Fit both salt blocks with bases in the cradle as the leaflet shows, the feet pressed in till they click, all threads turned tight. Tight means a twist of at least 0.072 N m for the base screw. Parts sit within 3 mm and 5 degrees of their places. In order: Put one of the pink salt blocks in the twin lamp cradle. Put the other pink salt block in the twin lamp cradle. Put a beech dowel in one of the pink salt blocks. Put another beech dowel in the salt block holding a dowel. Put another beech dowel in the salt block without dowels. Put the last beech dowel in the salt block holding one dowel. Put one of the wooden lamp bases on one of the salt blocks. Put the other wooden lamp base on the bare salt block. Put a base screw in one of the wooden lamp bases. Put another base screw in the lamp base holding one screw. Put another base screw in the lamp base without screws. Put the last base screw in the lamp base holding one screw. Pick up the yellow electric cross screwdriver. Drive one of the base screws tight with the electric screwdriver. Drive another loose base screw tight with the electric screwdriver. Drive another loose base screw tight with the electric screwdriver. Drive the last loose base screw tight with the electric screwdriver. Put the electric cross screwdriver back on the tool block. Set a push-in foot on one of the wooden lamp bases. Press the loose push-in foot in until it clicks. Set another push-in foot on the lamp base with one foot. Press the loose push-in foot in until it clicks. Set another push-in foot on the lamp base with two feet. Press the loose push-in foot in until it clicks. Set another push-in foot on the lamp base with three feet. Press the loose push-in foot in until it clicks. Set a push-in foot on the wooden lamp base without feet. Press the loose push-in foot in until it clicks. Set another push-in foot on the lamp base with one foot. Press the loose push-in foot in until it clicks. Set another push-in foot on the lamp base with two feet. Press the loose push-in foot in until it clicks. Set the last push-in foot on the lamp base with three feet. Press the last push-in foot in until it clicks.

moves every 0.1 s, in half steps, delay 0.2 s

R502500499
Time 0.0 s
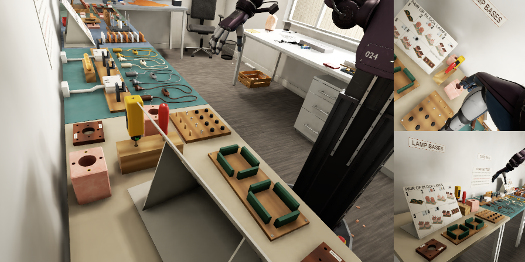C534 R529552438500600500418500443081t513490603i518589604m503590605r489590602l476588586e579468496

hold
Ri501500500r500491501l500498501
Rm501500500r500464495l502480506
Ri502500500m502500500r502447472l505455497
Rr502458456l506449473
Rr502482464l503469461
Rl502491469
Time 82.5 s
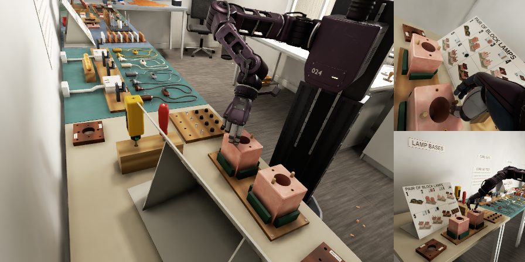C534 R537598383500600500459500409022t513522604i520557606m505557605r491534556l482533550e522533464

R501472502
R493474510500502500500
R482482524500504500500
R464488543500508500500
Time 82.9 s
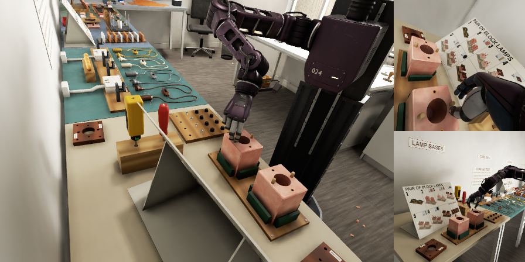C534 R536595383500600500459500409022t513522604i520557606m505557605r491534556l482533550e522532465

R450488560500512500500e493492571
R440490573500518500500e496492582
R435492579500522500500
R432496582500524500500
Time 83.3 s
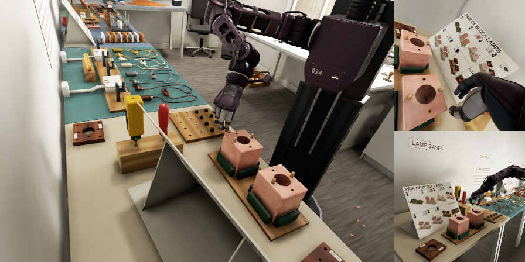C534 R528592393500600500453500412022t513522604i520557606m505557605r491534556l482533550e521530474

R429494580501526502500
R431496580502526501500
R429496580502528499500
R430496582500526500500e519508574
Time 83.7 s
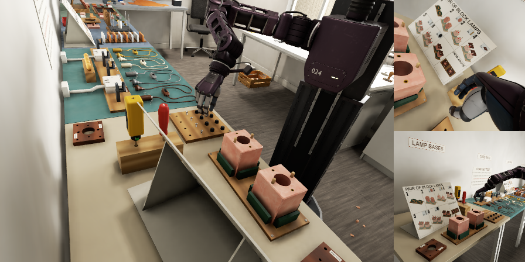C534 R514591409500600499439499421022t513522604i520557606m505557605r491534556l482533550e521531492

R430496582500524500500e522506569
R435498579501522502500
R436500574502520501500
R448498560502514499500
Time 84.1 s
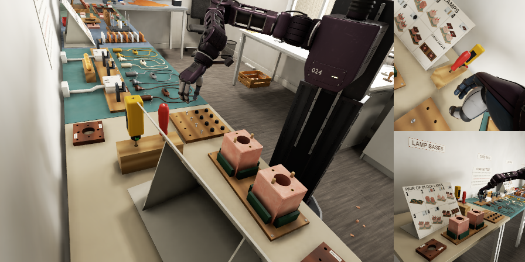C534 R502591424500600499427500431022t513522604i520557606m505557605r491534556l482533550e525533506

R461498544500508500500
R480498524
hold
hold
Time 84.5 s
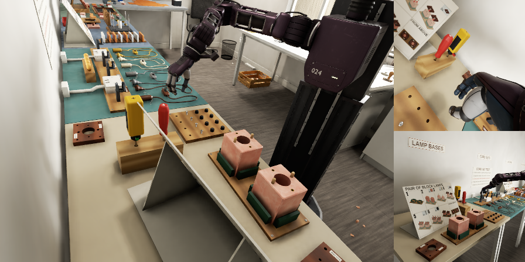C534 R490591437500600499420500439022t513522604i520557606m505557605r491534556l482533550e529536515

R501500498
hold
B503500500
B512500500
